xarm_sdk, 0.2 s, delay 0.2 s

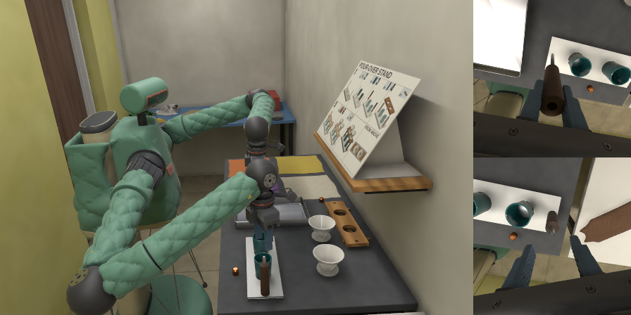R 493 -635 1033, 0 0 -100, 35 -94 0, 50. L 512 -355 1073, -1 1 -100, -6 -100 -1, 25. Base. Camera 398 -1450 1626, 4 93 -38, 100 -6 -6
right.set_servo_cartesian([492.5, -634.6, 1033.3, -179.9, -0.1, 20.2])
right.set_gripper_position(390)
left.set_servo_cartesian([512.1, -354.9, 1072.6, -179.7, 0.4, -3.7])
left.set_gripper_position(196)
base.move(0.0, 0.0, 0.0)

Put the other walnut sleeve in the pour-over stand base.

right.set_servo_cartesian([492.7, -634.4, 1033.4, -180.0, -0.1, 20.2])
left.set_servo_cartesian([511.9, -355.1, 1065.6, -180.3, 0.1, -3.7])
left.set_gripper_position(143)
base.move(0.1, -0.1, 0.0)
